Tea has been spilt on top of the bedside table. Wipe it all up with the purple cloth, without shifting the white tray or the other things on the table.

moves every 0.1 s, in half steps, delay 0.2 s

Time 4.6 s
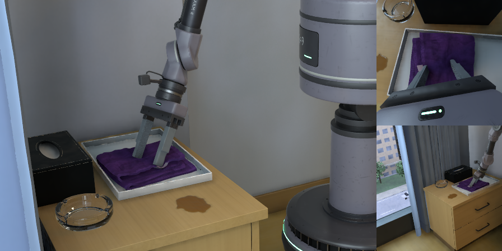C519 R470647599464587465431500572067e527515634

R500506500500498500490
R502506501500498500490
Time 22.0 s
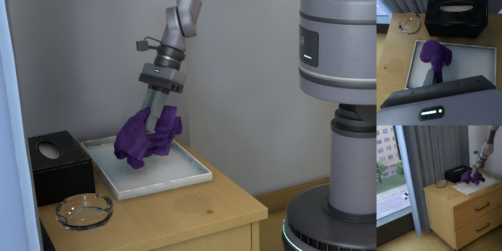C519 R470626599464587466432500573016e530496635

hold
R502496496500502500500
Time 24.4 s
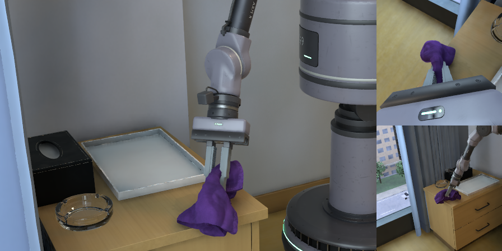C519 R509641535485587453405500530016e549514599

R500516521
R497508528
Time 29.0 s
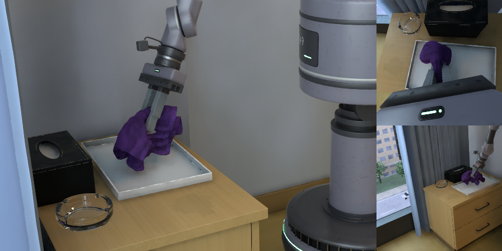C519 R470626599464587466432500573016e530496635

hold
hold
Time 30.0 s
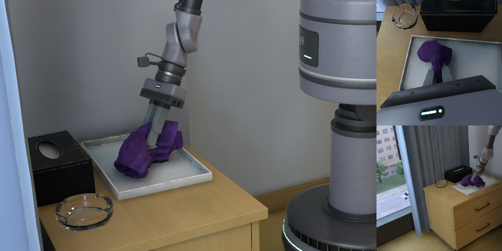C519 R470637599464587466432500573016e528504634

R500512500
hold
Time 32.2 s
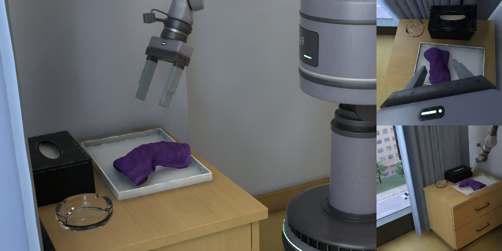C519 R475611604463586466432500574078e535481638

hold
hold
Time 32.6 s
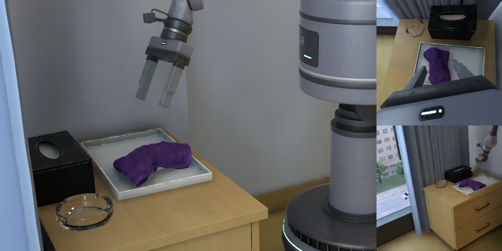C519 R475611604463587466432500574078e535481638

hold
hold
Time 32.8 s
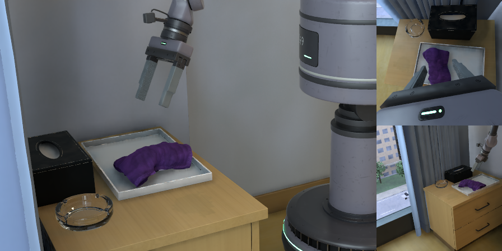C519 R475611603463587466432500574078e535481638

hold
hold
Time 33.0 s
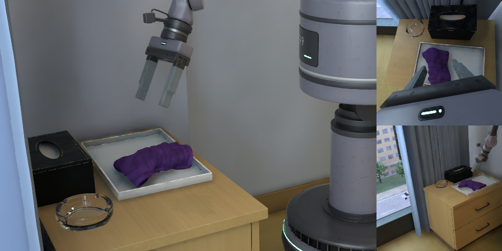C519 R475611603463587466432500574078e535481638

hold
hold
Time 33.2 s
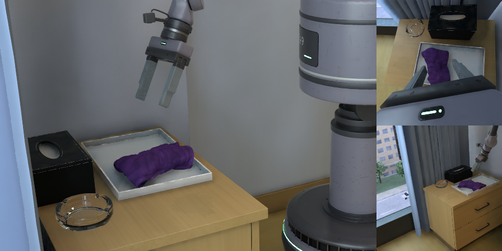C519 R475611603463587466432500574078e535481638

hold
hold
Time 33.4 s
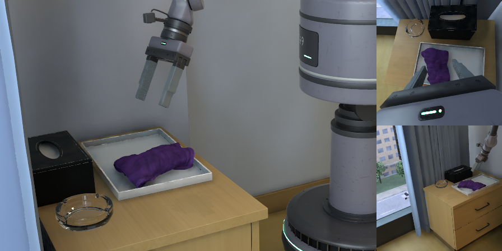C519 R475611603463587466432500574078e535481638

hold
hold
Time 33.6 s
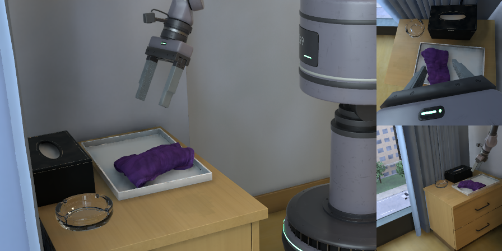C519 R475611603463587466432500574078e535481638

done
